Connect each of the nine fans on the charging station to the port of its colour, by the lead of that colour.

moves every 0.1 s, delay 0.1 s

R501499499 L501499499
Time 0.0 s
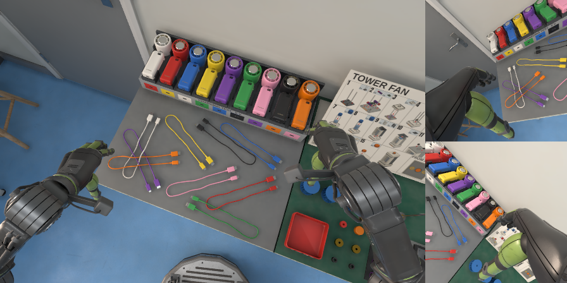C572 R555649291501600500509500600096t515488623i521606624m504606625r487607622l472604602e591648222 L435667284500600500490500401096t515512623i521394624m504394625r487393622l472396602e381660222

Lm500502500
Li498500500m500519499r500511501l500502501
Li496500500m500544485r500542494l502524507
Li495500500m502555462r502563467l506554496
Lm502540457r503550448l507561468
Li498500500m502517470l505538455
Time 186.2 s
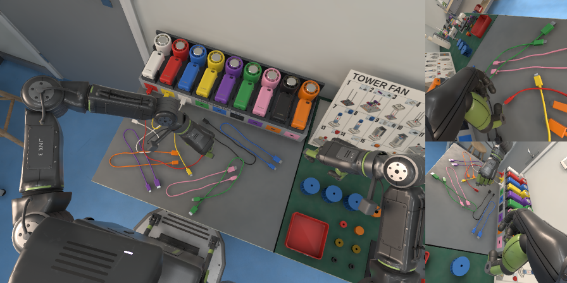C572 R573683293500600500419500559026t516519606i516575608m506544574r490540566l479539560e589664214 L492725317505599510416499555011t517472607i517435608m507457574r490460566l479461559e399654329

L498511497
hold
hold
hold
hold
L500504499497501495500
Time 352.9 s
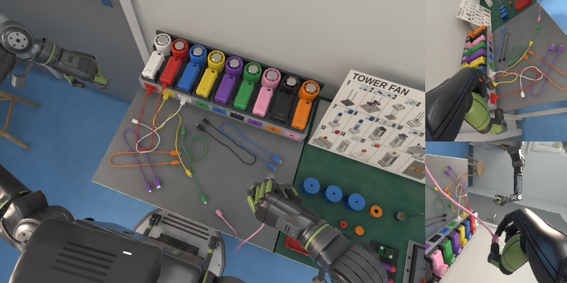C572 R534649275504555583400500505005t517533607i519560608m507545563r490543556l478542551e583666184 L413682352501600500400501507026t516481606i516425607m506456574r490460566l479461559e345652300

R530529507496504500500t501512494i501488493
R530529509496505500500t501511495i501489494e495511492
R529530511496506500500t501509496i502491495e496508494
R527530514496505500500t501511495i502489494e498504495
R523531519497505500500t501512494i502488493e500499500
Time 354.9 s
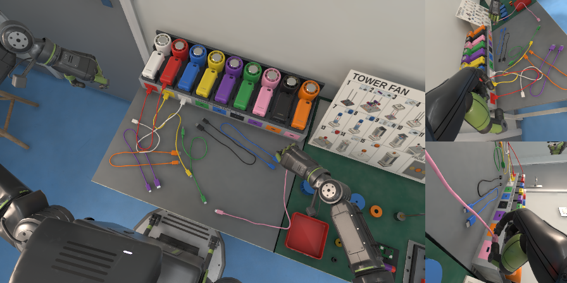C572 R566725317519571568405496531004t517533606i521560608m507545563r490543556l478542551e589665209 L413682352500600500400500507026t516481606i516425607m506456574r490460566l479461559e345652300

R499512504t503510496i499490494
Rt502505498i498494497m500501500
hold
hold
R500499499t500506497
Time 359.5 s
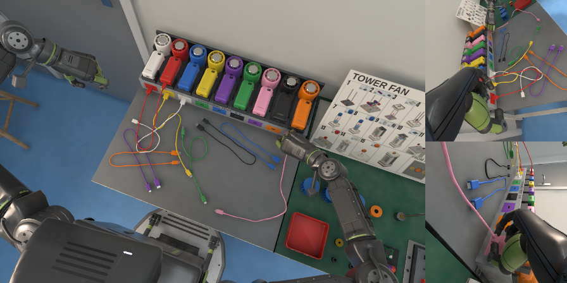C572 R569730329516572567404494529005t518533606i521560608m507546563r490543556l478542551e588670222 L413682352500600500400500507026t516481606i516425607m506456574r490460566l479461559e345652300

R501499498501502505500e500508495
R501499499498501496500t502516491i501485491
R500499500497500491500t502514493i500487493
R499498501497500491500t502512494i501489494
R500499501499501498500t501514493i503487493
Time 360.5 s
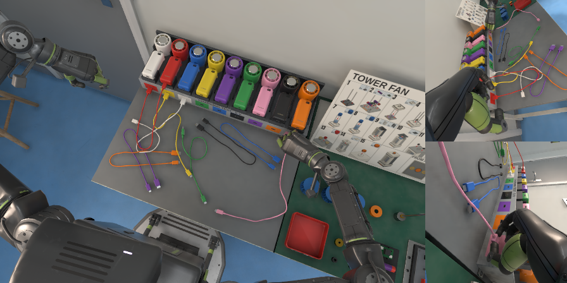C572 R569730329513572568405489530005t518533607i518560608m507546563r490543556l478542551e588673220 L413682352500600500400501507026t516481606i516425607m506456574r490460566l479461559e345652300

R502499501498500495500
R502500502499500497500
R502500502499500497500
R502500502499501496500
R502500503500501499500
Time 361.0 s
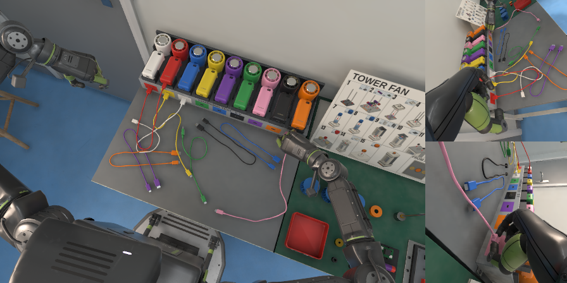C572 R569730329519573566405497530005t519533606i518560608m507546563r490543556l478542551e588671222 L413682352501600500400501507026t516481606i516425607m506456574r490460566l479461559e345653300

R503499503501500503500
R503500503501500503500
R503500503
hold
hold
R500500501498499494500
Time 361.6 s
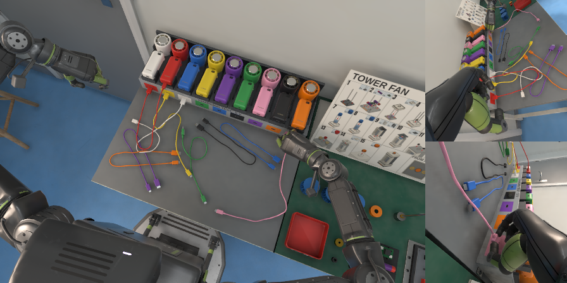C572 R569730329516573566405494530005t519533606i518560607m507546563r490543556l478542551e588672221 L413682352501600500400501507026t516481606i516425607m506456574r490460566l479461559e346653300

R498500499497498490500
R499500499499498497500
R501500499502499507500
R501500499504500511500
R501500500504500509500
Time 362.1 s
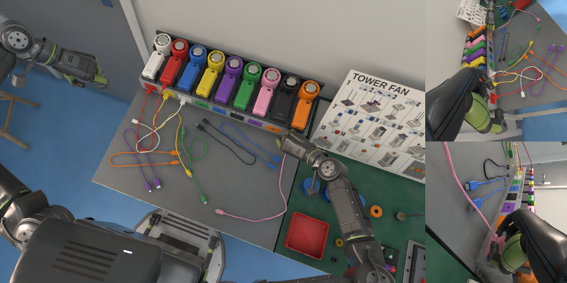C572 R568730329514573567404493528005t519533606i518560608m507546563r490543556l478542551e588673221 L413682352500600500400501507026t516481606i516425607m506456574r490460566l479461559e346653300

R499500501501500502500
R498499501497500494500
R499498502496500489500
R499498501496500490500
R501499501499500498500t499518490
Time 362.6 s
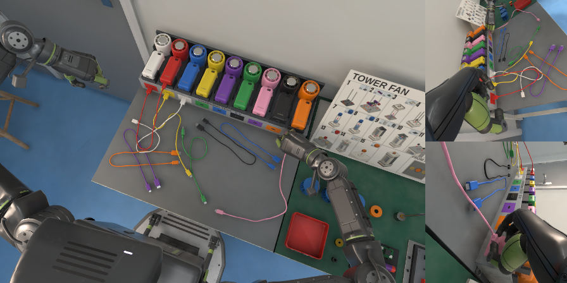C572 R568730329521573565404502528005t519533606i518560608m507546563r490543556l478542551e588670222 L413682352500600500400500507026t516481606i516425607m506456574r490460566l479461559e346653300

R502499501502500506500
R502499501504500509500
R501499502503500507500
R500500502501500501500
R500500502499500496500
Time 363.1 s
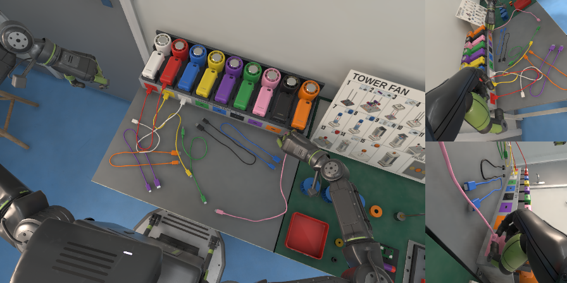C572 R569730329514573567404492528005t518533606i518560608m507546563r490543556l478542551e588673221 L413682352500600500400500507026t516481606i516425607m506456574r490460566l479461559e346653300

R500500503498500493500e500490507
R500499504498500494500
R501499504500500499500
R502500504501500503500
R502500504501500503500
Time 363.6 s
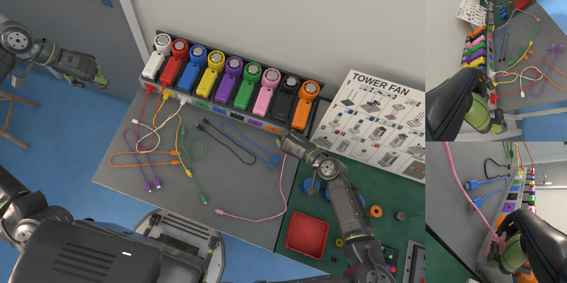C572 R569730329517573566404497528005t518533606i518560608m507546563r490543556l478542551e588671222 L413682352500600500400500507026t516481606i516425607m506456574r490460566l479461559e345652300

hold
hold
R500499501500502499500
R498499498
R498499498499501500500
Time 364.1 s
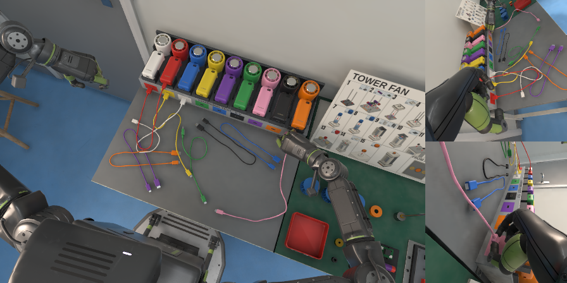C572 R568730329518573566404497529005t518533606i518560608m507546563r490543556l478542551e588671221 L413682352500600500400500507026t516481606i516425607m506456574r490460566l479461559e345652300

R498499499
R499499500501500502500
R500499500502500504500
R501499500500500501500
R501499500498500496500
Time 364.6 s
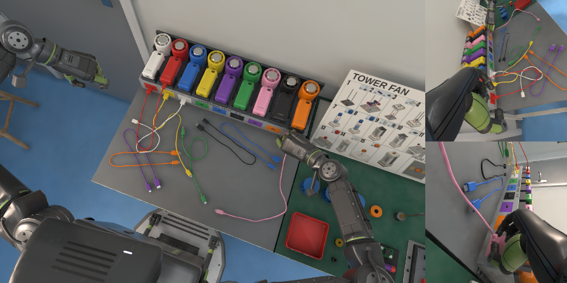C572 R568730329516573566405494530005t517533606i518561608m507546563r490543556l478542551e588672221 L413682352500600500400500507026t516481606i516425607m506456574r490460566l479461559e345652300

R500500500498500494500
R500500501498500495500
R499500501500500499500
R499500501502500503500
R499500501502500505500
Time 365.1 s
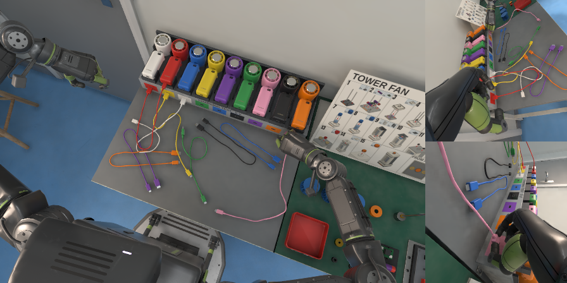C572 R569730329519573565405498530005t517533606i518560608m507546563r490543556l478542551e588671221 L413682352500600500400500507026t516481606i516425607m506456574r490460566l479461559e345652300

R499499501502500505500
R500499501502500505500
R500499501502500505500
R501499501500500499500
R501499501497500493500
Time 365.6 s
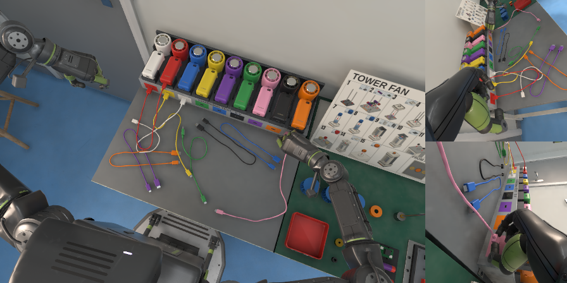C572 R568730329515573567405492530005t517533606i518561608m507546563r490543556l478542551e588673221 L413682352500600500400500507026t516481606i516425607m506456574r490460566l479461559e345652300

R500499501496500490500e501484508
R499500502496500490500 Le500501500
R499499502499500497500
R500499502502500505500
R501501501503500508500
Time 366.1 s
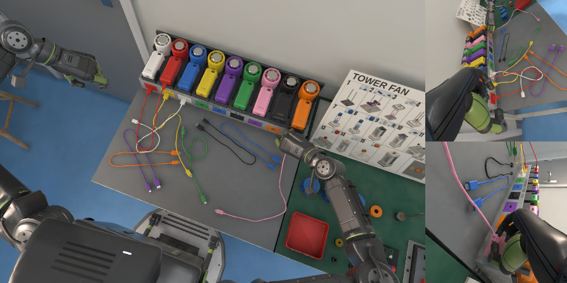C572 R568730329520574564405500530005t518533606i518560608m507546563r490543556l478542551e588669223 L413682352500600500400500507026t516481606i516425607m506456574r490460566l479461559e345652300

R501499501503500507500
R501499501501500502500
R501500502499500497500
R500500502498500495500
R501499502499500495500
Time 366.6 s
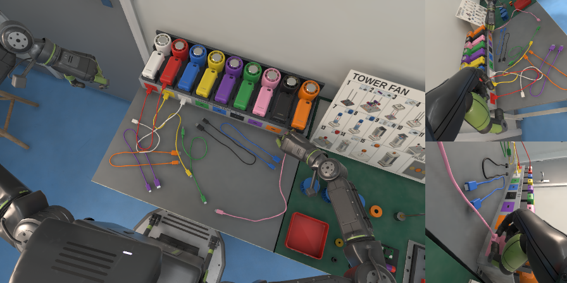C572 R569730329519574565405498530005t517533606i518560608m507546563r490543556l478542551e588670222 L413682352500600500400501507026t516481606i516425607m506456574r490460566l479461559e345652300

R501499502
hold
hold
R500500500504501500500
R499501497508502500500
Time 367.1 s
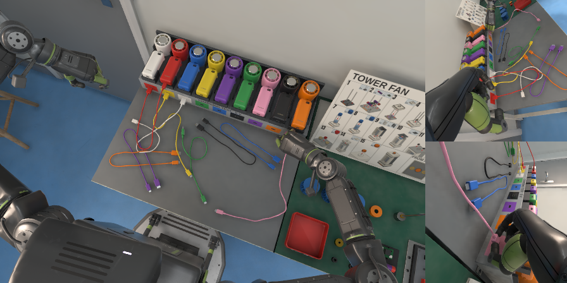C572 R569730329521573565405500530005t517533606i518560608m507546563r490543556l478542551e588669222 L413682352500600500400501507026t516481606i516425607m506456574r490460566l479461559e345652300

R499500497506501500500
Rt500514493i503486492
R500499500t499509496i502490495m500500499r500501499l500501499
R499499501t499508496i501491495
R499499501501500503500t500509496i501491495
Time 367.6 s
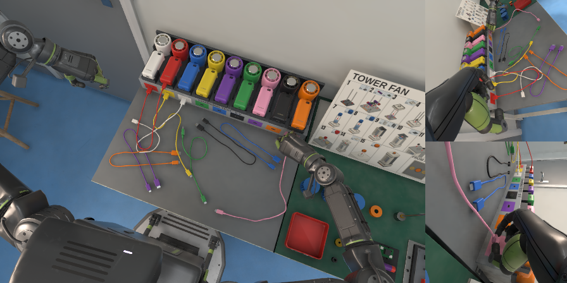C572 R568730329521568570405498531005t515533606i518560608m507546562r490543555l478543550e588671219 L413682352500600500400500507026t516481606i516425607m506456574r490460566l479461559e345652300

R501499501502500505500t501511495i502489494m500500501r499500500l500499500
R502500500501500501500t502513494i503488493
R501499501499500496500t502514493i502486492
R500499501497500493500t502516492i502485491
R499499501498501493500t503518490i503483489
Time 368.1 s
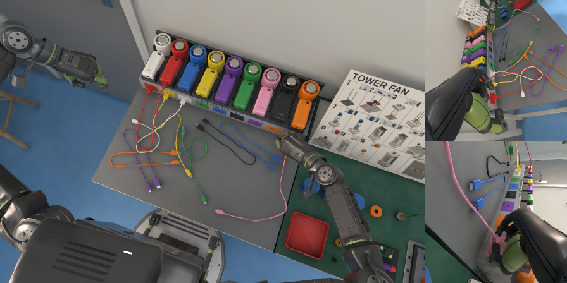C572 R569730329523568569405500531005t515533607i518560608m507546563r489543555l477542550e588671220 L413682352500600500400500507026t516481606i516425607m506456574r490460566l479461559e345652300

R499499501500501499500
R499499501501500505500i502484490
R500500501502499507500i502484490
R501499501503500505500
R501499501501500501500
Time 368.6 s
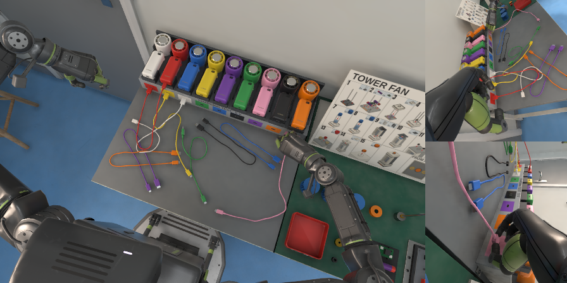C572 R568730329519568571405494532005t516533607i518560608m507546563r489543555l477542550e588673219 L413682352500600500400500507026t516481606i516425607m506456574r490460566l479461559e345652300

R501499502499500496500
R501499502498500495500
R501499503499500496500
R502499503500500499500
R502499503501500502500
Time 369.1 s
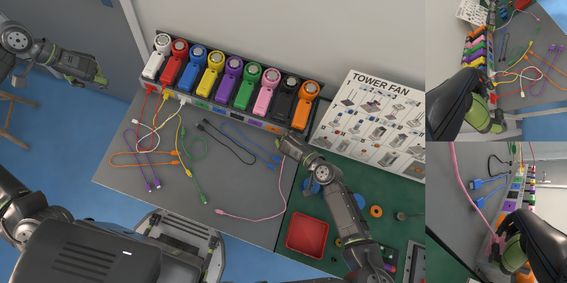C572 R569730329523568570405500531005t516533607i518560608m507546563r489543555l477542550e588671220 L413682352501600500400501507026t516481606i516425607m506456574r490460566l479461559e345652300

hold
hold
R501499501502501502500t503521488i504481488l501500501
R501499500503501504500t504525484i505478484
R501500501502501505500
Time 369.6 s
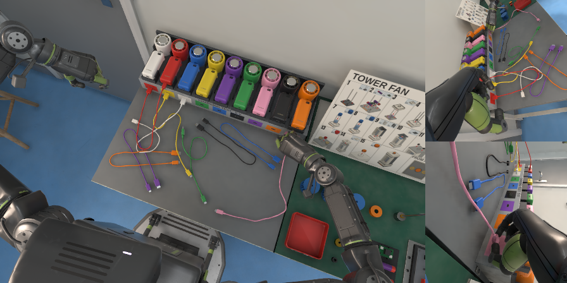C572 R569730330520567571405494532005t516533607i519560608m507546563r489543555l478542551e588673219 L413682352500600500400501507026t516481606i516425607m506456574r490460566l479461559e345652300

R501500502502500505500t504525483
R501500502501500501500
R501500503499500497500
R502500504498500495500
R502500505498500495500
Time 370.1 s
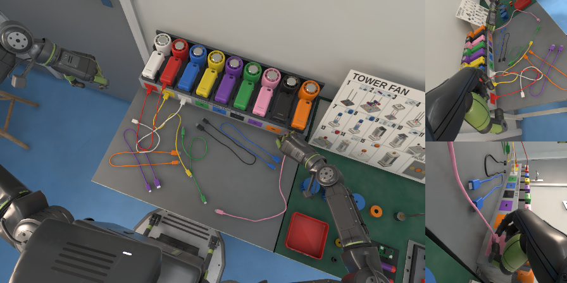C572 R569730330520567571405495532005t516533607i519560608m507546563r489543556l478542551e588674219 L413682352501600500400501507026t516481606i516425607m506456574r490460566l479461559e345652300

R502500505500501499500
R502500504501500503500
R502500503502500504500
R502499503502500503500
R502499503500500500500
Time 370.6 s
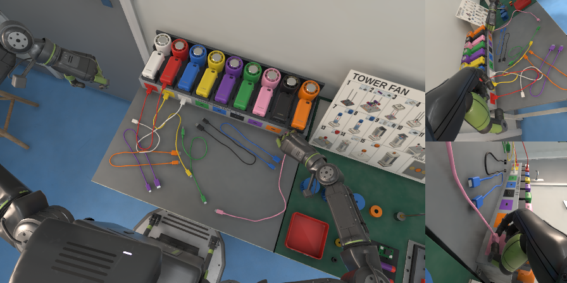C572 R569731330518567572406492532005t517533606i519561608m507546563r489543556l478542551e588675219 L413682352500600500400500507026t516481606i516425607m506456574r490460566l479461559e345652300

hold
R501498503500501499500
hold
hold
R501498502497501502500
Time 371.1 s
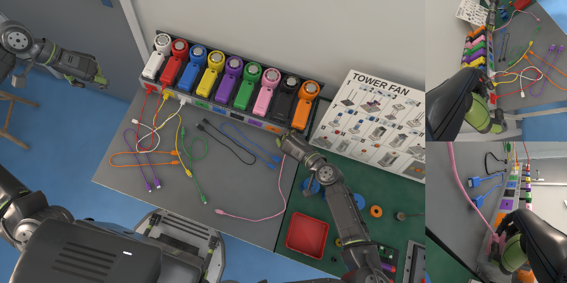C572 R569731330520567572406493532005t517533606i519561608m507546563r489543556l478542551e588674219 L413682352500600500400500507026t516481606i516425607m506456574r490460566l479461559e345652300

R500498501495502504500e500493506
R500498501497501504500
R501499501500501504500
R501499502500500501500
R501499503499500497500
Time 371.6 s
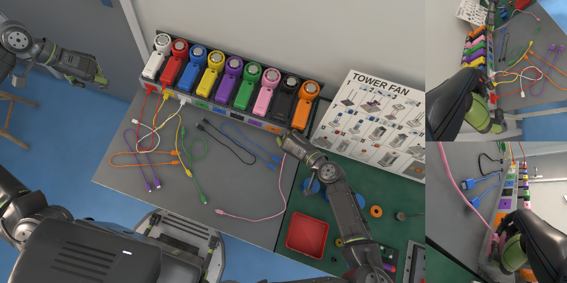C572 R569730330517571568406490534005t517533606i519561608m507546563r489543556l478542551e588673220 L413682352500600500400500507026t516481606i516425607m506456574r490460566l479461559e345652300

R502499503499500496500
R502499504499500496500
R503499504500501499500
R503499505501501503500
hold
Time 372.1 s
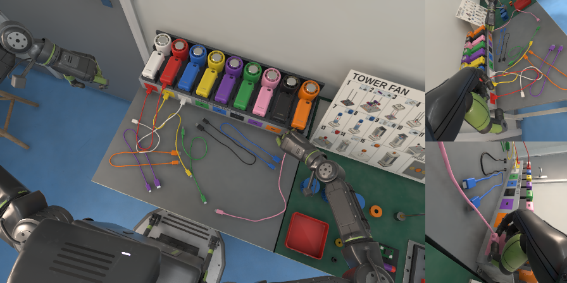C572 R569730330519572567406492534005t518533606i519561608m507546563r489543556l478542551e588672221 L413682352501600500400501507026t516481606i516425607m506456574r490460566l479461559e345652300

hold
hold
R503499505499499500500
R503499505498499501500t503526482i505475481
R503499506499499503500t503527482
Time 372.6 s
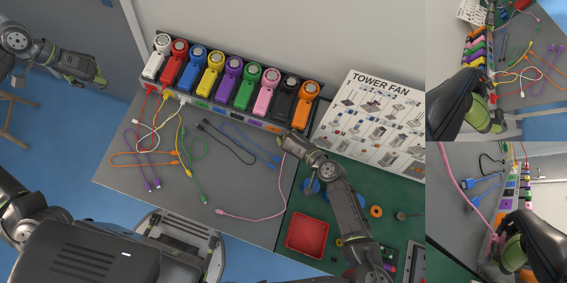C572 R569730330517573567406492533005t518533606i519561608m507546563r489543556l478542551e588673222 L413682352501600500400501507026t516481606i516425607m506456574r490460566l479461559e345652300

R504500508t503527481
R504500509499501499500
R505500509498501497500
R505500510499501500500
R506500511500501503500
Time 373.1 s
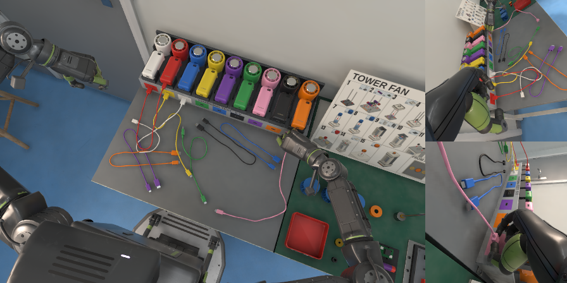C572 R569730331517573566406492532005t518533606i519561608m507546563r489543555l478542550e588673222 L413682351501600500400501507026t516481606i516425607m506456574r490460566l479461559e345652300

R506501512500501501500
R506501512499501499500
R505500511
hold
R504501509
